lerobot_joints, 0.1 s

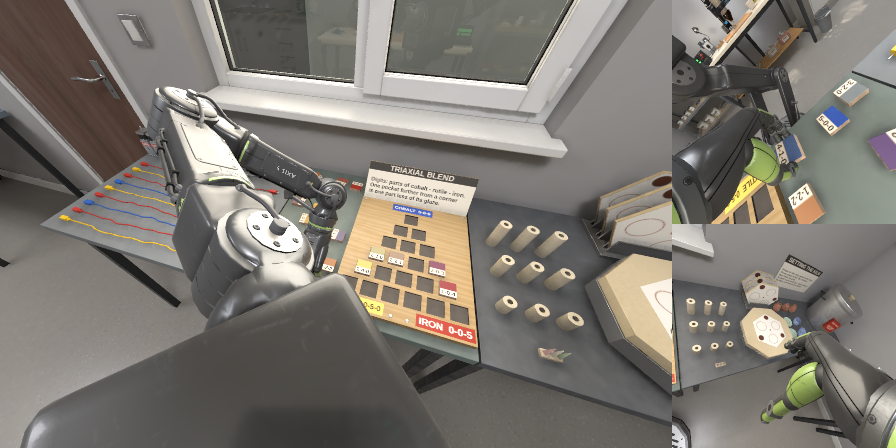R joints 129 40 -84 101 -87 97 -119, 446 -145 479, 0 0 -100, 100 0 0, 96, tips 15 -12 123, 21 106 124, 4 106 125, -13 107 122, -28 104 102. L joints 53 101 -89 127 -73 78 52, 128 377 57, -1 -1 -100, 82 57 -1, 37, tips 15 -20 124, 24 -72 125, 6 -72 125, -9 -40 60, -21 -39 54. Torso joints 391. Base. Head 63 49. Camera 55 70 597, 31 59 -75, 89 -46 0
{"right_j1.pos": 128.9, "right_j2.pos": 39.8, "right_j3.pos": -84.1, "right_j4.pos": 100.9, "right_j5.pos": -87.1, "right_j6.pos": 96.8, "right_j7.pos": -118.6, "right_grip.pos": 100, "right_thumb_x.pos": 15.0, "right_thumb_y.pos": -12.1, "right_thumb_z.pos": 123.1, "right_index_x.pos": 21.1, "right_index_y.pos": 105.6, "right_index_z.pos": 124.2, "right_middle_x.pos": 4.0, "right_middle_y.pos": 106.3, "right_middle_z.pos": 125.3, "right_ring_x.pos": -12.5, "right_ring_y.pos": 106.7, "right_ring_z.pos": 121.6, "right_little_x.pos": -28.1, "right_little_y.pos": 104.4, "right_little_z.pos": 102.2, "left_j1.pos": 52.8, "left_j2.pos": 101.1, "left_j3.pos": -89.4, "left_j4.pos": 126.9, "left_j5.pos": -72.9, "left_j6.pos": 77.6, "left_j7.pos": 51.7, "left_grip.pos": 39, "left_thumb_x.pos": 14.7, "left_thumb_y.pos": -20.4, "left_thumb_z.pos": 124.2, "left_index_x.pos": 23.5, "left_index_y.pos": -72.4, "left_index_z.pos": 125.5, "left_middle_x.pos": 5.8, "left_middle_y.pos": -72.4, "left_middle_z.pos": 125.1, "left_ring_x.pos": -9.3, "left_ring_y.pos": -39.6, "left_ring_z.pos": 59.7, "left_little_x.pos": -20.8, "left_little_y.pos": -39.4, "left_little_z.pos": 53.8, "t1.pos": 390.5, "forward.pos": 0.0, "left.pos": 0.0, "turn_left.pos": 0.0, "pan.pos": 62.5, "tilt.pos": 48.7}

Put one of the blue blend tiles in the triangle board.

{"right_j1.pos": 128.9, "right_j2.pos": 39.8, "right_j3.pos": -84.1, "right_j4.pos": 100.9, "right_j5.pos": -87.1, "right_j6.pos": 96.8, "right_j7.pos": -118.6, "right_grip.pos": 100, "right_thumb_x.pos": 14.9, "right_thumb_y.pos": -12.0, "right_thumb_z.pos": 123.1, "right_index_x.pos": 21.1, "right_index_y.pos": 105.6, "right_index_z.pos": 124.3, "right_middle_x.pos": 3.9, "right_middle_y.pos": 106.3, "right_middle_z.pos": 125.3, "right_ring_x.pos": -12.6, "right_ring_y.pos": 106.7, "right_ring_z.pos": 121.6, "right_little_x.pos": -28.2, "right_little_y.pos": 104.3, "right_little_z.pos": 102.2, "left_j1.pos": 55.5, "left_j2.pos": 89.1, "left_j3.pos": -82.2, "left_j4.pos": 120.1, "left_j5.pos": -75.0, "left_j6.pos": 91.7, "left_j7.pos": 47.9, "left_grip.pos": 23, "left_thumb_x.pos": 15.9, "left_thumb_y.pos": -37.1, "left_thumb_z.pos": 120.7, "left_index_x.pos": 22.7, "left_index_y.pos": -63.9, "left_index_z.pos": 124.0, "left_middle_x.pos": 5.5, "left_middle_y.pos": -64.0, "left_middle_z.pos": 122.9, "left_ring_x.pos": -10.3, "left_ring_y.pos": -40.6, "left_ring_z.pos": 57.7, "left_little_x.pos": -20.8, "left_little_y.pos": -40.4, "left_little_z.pos": 51.8, "t1.pos": 390.5, "forward.pos": 0.0, "left.pos": 0.0, "turn_left.pos": 0.0, "pan.pos": 62.3, "tilt.pos": 48.7}
